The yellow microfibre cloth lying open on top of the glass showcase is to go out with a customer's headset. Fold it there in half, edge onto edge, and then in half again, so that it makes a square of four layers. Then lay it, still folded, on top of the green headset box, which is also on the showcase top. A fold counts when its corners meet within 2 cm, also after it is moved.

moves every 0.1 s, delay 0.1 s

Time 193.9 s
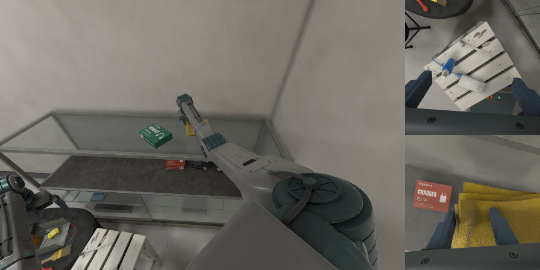C539 R479641461506593537596485522046e515601359 L346659313500600500574500567110e405625247

hold
hold
R502497499500500503500
R503496499499500507500
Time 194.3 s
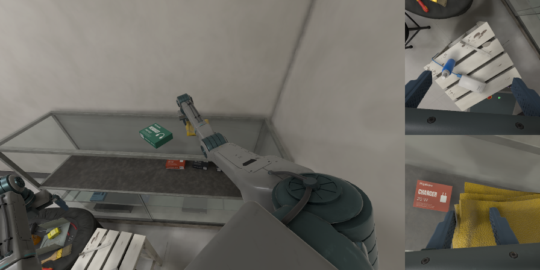C539 R479641461506593537596485522046e515601359 L346659313500600500574500567110e406625247

R504495499498500510500
R504495499497500511500
R503496499498500508500
hold
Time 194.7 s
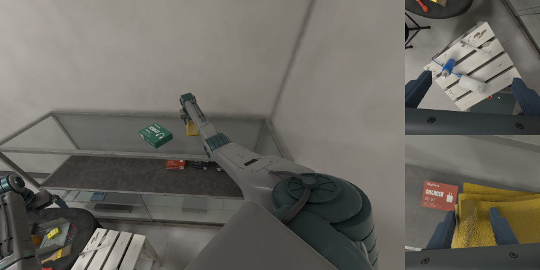C539 R480640461498594535597494522046e519602360 L346659313500600500574500567110e406625247

R500497498
hold
hold
hold
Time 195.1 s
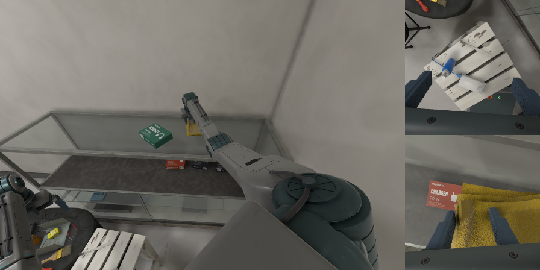C539 R481640461494594534597498522046e521602360 L346659313500600500574500567110e405625247

R501498498500500500476
hold
hold
hold
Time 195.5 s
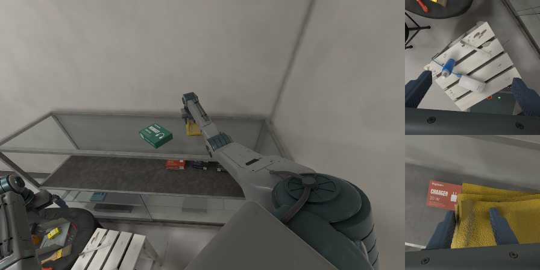C539 R481640461494594534597498522046e521602360 L346659313500600500574500567110e405625247

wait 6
R500498498500500500478
hold
hold
hold
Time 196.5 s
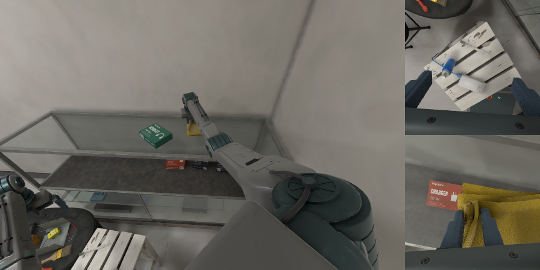C539 R481640461494594534597498522022e521602360 L346659313500600500574500567110e405625247

hold
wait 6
R499498498
hold
hold
